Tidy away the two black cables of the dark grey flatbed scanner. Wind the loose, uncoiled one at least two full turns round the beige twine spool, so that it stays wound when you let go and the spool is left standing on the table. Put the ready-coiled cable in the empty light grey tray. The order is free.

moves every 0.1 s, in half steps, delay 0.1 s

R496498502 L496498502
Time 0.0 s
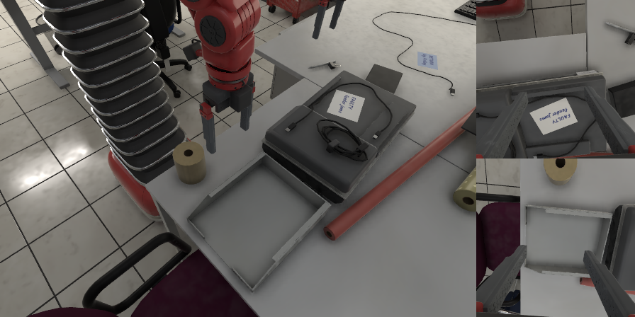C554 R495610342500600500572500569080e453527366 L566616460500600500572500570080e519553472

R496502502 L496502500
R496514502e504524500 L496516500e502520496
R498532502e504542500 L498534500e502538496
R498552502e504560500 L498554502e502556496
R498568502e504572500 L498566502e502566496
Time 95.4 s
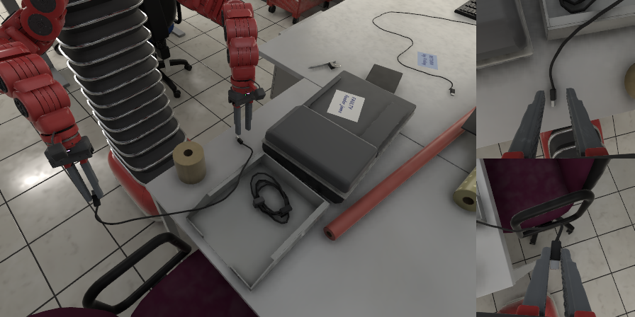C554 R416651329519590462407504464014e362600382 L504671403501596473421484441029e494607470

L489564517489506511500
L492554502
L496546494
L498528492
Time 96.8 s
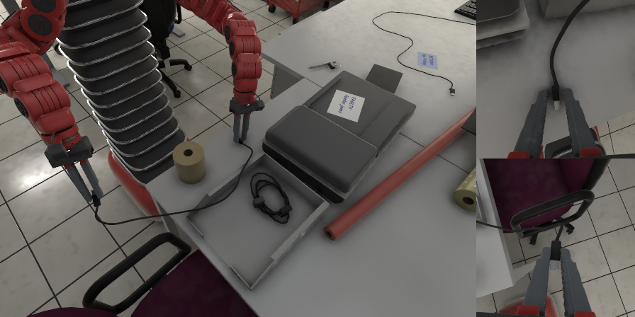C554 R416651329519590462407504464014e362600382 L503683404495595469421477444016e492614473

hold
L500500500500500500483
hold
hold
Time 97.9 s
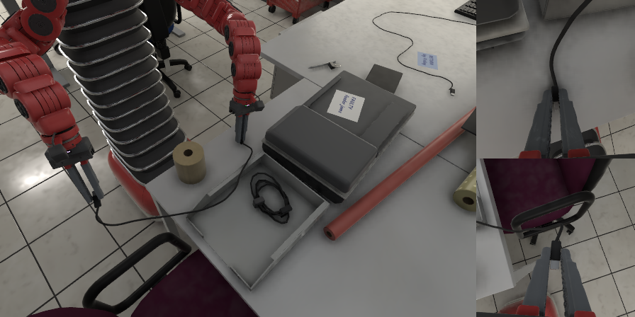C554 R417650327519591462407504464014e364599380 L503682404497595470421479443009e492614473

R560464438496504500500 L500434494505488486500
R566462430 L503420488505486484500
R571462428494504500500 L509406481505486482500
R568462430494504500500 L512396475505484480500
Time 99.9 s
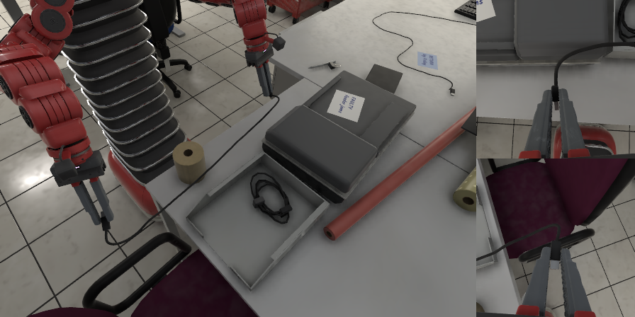C554 R428641312518589458406502466014e378594370 L522647424529593478438501421009e498595486

R477504523
R487502511 L485506511
hold
hold
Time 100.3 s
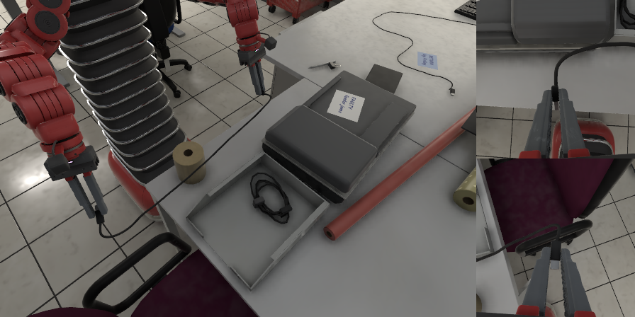C554 R426642315518589459406503466014e375594371 L518649426527594479438500421009e497596488

hold
hold
R498498502
hold
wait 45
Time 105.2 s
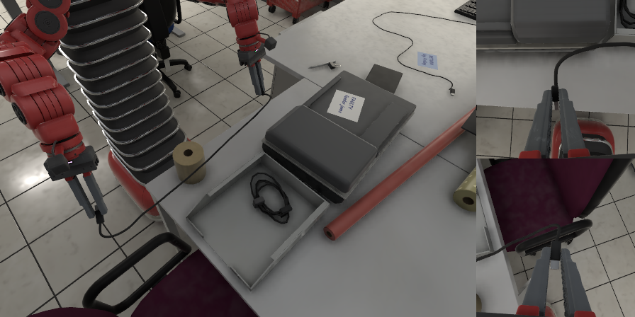C554 R425642315518589459406503466014e375594371 L518649426527594479439500421009e497596488

hold
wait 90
R498506502 L498508504
R496518504500498500500 L496522506502498502500
R492540507 L491544509506496506500
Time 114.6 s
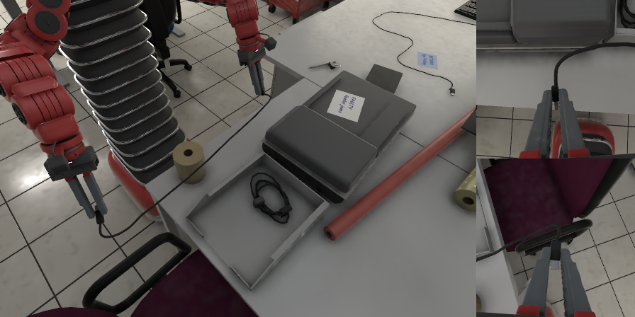C554 R425643315518589459406503465014e375595371 L518650426527594479439500421009e496597489

R487560511500498498500e489542521 L485564511507496510500
R481574519502498498500e484552529 L477576517509494513500
R476578527502498496500e480558535 L466580524511494515500
R470572538504496498500e469550540 L454570535513492517500
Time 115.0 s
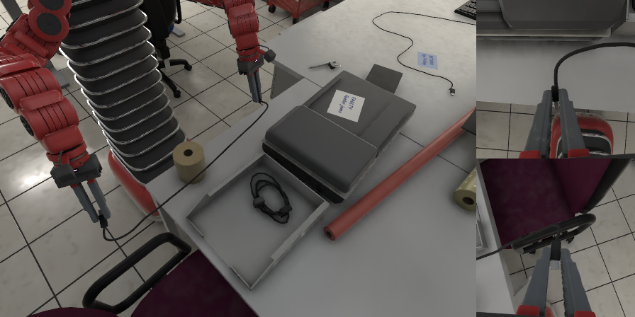C554 R423653317519590460407504464014e373601375 L515661428521596484441500419009e494602488

R463562550504496498500 L445558543513492517500
R460550564506496496500 L437542548513490519500
R455540573508498496500 L431532554513490521500e487512515
R451532585510498497500 L429522554515490521500e493498518
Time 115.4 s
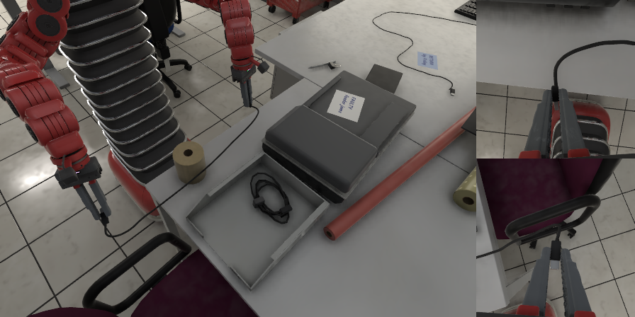C554 R418662325521590463407506463014e366607383 L507669435513599492445500417009e491606489

R446524591512496495500 L431516554515492521500e497494516
R442520593514496495500 L431510548515492521500e500494508
R442516593514496495500 L429504540515492521500e502492502
R445510587514496495500 L422500525515492519500e497498488
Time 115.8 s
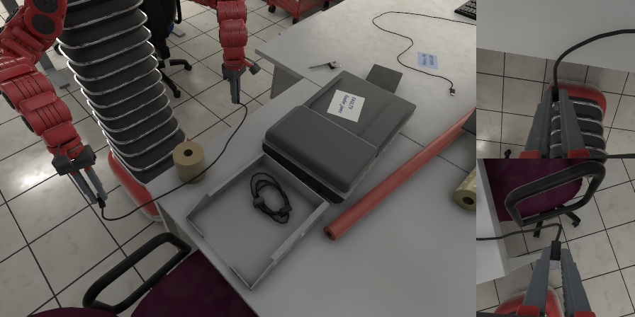C554 R409666339524592469408510462014e356609393 L496671442502600499448501414009e491605492

R449506579514496495500 L415498511513492517500e497498476
R456504567 L402496492511492513500e493500455
R461502556510498497500 L393494475511490509500e490496441
R471500542506496498500 L384492459510488503500e483496423
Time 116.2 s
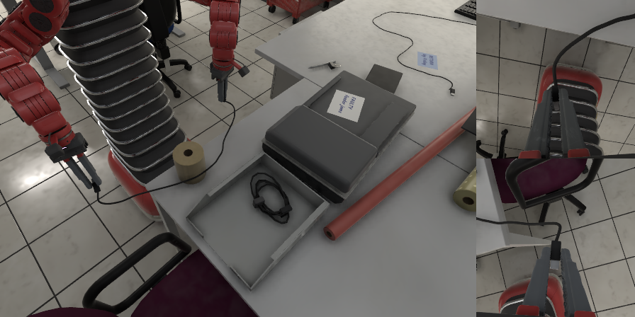C554 R402667350526593474409515461014e349609402 L482671442495600506452503412009e490604487

R478498531 L377492446508486500500e480490407
R485498521 L374492434506482498500e468496394
R489498513502498500500 L372492426504480496500e459494383
L375492422502474496500e447502383
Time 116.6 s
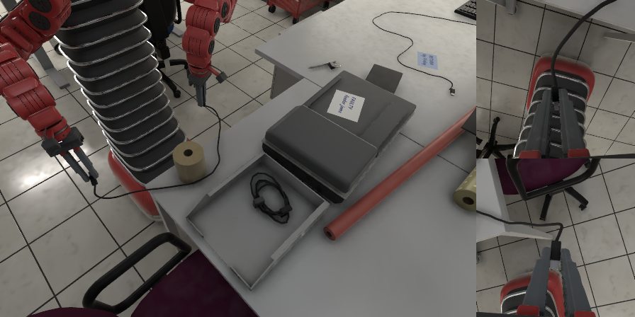C554 R400667354527593476410516460014e346608405 L463670433495599510460507409009e486604472

L379494420500470494500e441498386
L387494421498464494500e436498394
L394496423496460494500e432502404
L402496424496456494500e431502416
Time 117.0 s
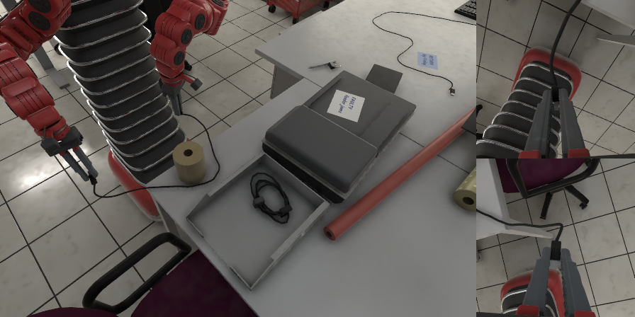C554 R399667354527594477410516460014e346608405 L446670421496599510476509403009e476604454

L410498426494452494500e431496422
L416498429494454496500e432494430
L426498435494456496500
L441498448494464496500
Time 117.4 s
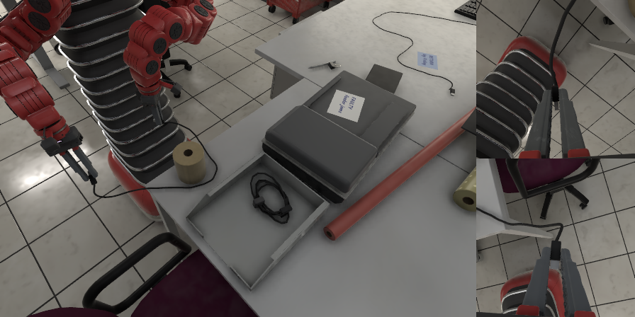C554 R399667354527594477410516460014e346608405 L433670410497600507501507400009e465603442

L458498465494474498500
L477498481496484498500
L489498491
hold
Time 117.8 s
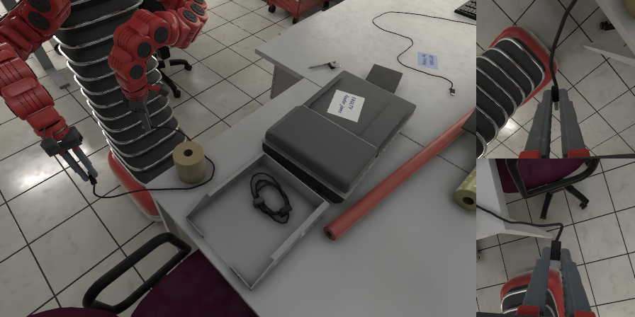C554 R399667354527594477410516460014e346608405 L427670405498600505513506401009e460604439

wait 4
R500496504 L502498502
L502498500
hold
hold
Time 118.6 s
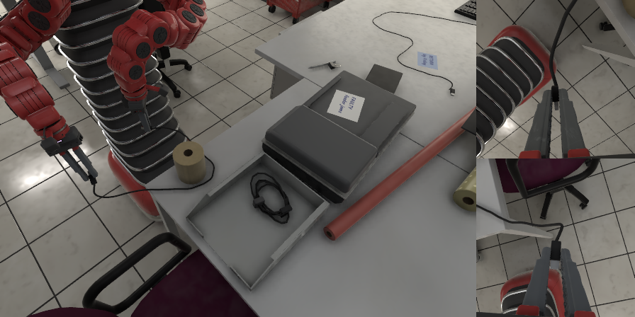C554 R399667354527594477410516460014e346608405 L427670405498600505513505401009e460604439

hold
L497498490498494500500
R502498502 L493498476498486500500
L487498447496472498500
L483498423496458496500
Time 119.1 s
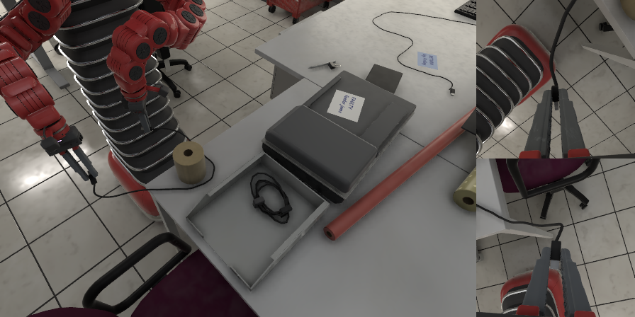C554 R399667354527594477410516460014e346608405 L427670402498600505517505402009e458604437

R500498502 L480500403494448496500
L480500395494440494500
L487500391492436496500
L497500394490432495500
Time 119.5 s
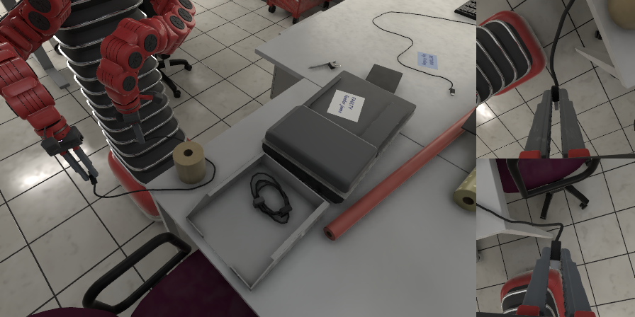C554 R399667354527594477410516460014e346608405 L424670388498600503542504409009e447603427

L510500398488430495500
L522500403486428497500
L534498408486426497500e446468463
L543498414484426499500e454468461
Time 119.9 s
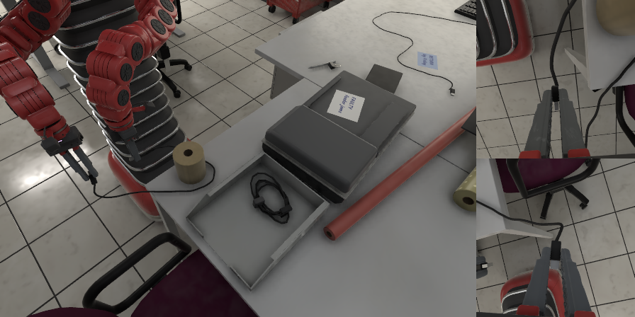C554 R399667354527594477410516460014e346608405 L425671372499600498572500431009e438599419

L551496419482424501500e460462467
L559498427482424503500
L562496436482424505500
L564496442482424507500
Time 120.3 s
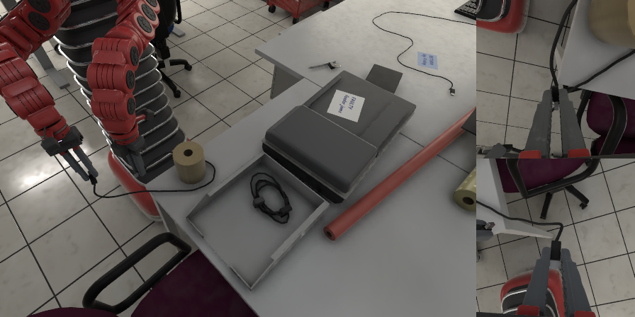C554 R399667354527594477410516460014e346608405 L432671359500600490593497464009e432593414

L563494450480426507500
L563492458479426509500
L564492466481426511500
L566490468479426513500
